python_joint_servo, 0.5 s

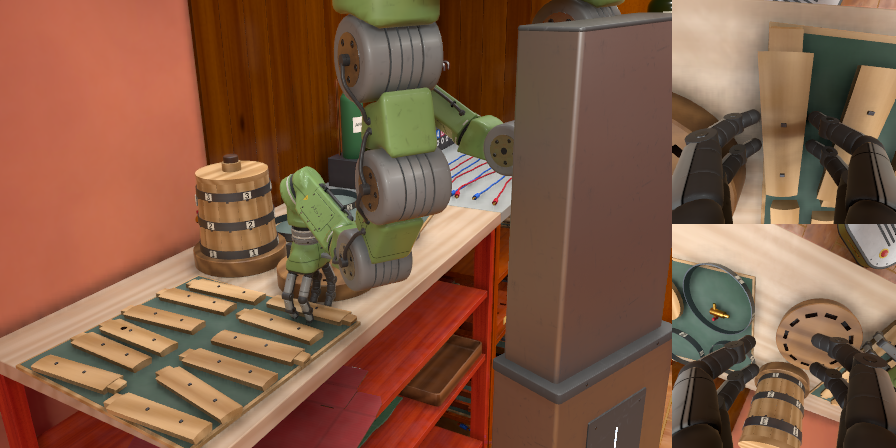R joints -9 -24 85 56 44 -125 -84, 534 -129 220, 28 5 -96, -70 70 -17, 60, tips 18 -38 147, 18 38 147, -18 38 147, -18 -38 147. L joints -12 -13 35 79 45 -127 -9, 441 122 24, 0 1 -100, -40 91 1, 52, tips 18 34 147, 18 -34 147, -18 -34 147, -18 34 147. Torso joints 830. Base. Camera -606 755 643, 78 -53 -34, -57 -82 -5
right.servo_j([-0.150, -0.416, 1.492, 0.971, 0.770, -2.184, -1.458])
right.gripper.move(0.060)
right.move_thumb(0.018, -0.038, 0.147)
right.move_index(0.018, 0.038, 0.147)
right.move_middle(-0.018, 0.038, 0.147)
right.move_ring(-0.018, -0.038, 0.147)
left.servo_j([-0.209, -0.219, 0.611, 1.379, 0.781, -2.215, -0.160])
left.gripper.move(0.052)
left.move_thumb(0.018, 0.034, 0.147)
left.move_index(0.018, -0.034, 0.147)
left.move_middle(-0.018, -0.034, 0.147)
left.move_ring(-0.018, 0.034, 0.147)
torso.move(0.830)
base.move(0.000, 0.000, 0.000)

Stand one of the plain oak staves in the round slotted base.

right.servo_j([-0.106, -0.338, 1.490, 0.905, 0.950, -2.233, -1.213])
right.gripper.move(0.035)
right.move_thumb(0.018, -0.026, 0.146)
right.move_index(0.018, 0.026, 0.146)
right.move_middle(-0.018, 0.026, 0.146)
right.move_ring(-0.018, -0.026, 0.146)
left.servo_j([-0.208, -0.220, 0.613, 1.380, 0.786, -2.219, -0.158])
left.gripper.move(0.043)
left.move_thumb(0.018, 0.029, 0.147)
left.move_index(0.018, -0.031, 0.146)
left.move_middle(-0.018, -0.029, 0.147)
left.move_ring(-0.018, 0.027, 0.146)
